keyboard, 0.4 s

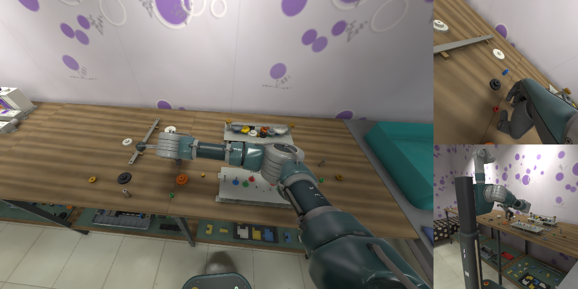R -155 556 421, 0 100 -1, 1 1 100, 11, tips 17 28 106, 17 65 108, 6 43 74, -10 40 66, -22 39 60. Base. Camera 591, 0 74 67, 100 0 0

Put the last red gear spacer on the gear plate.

> a1 f14
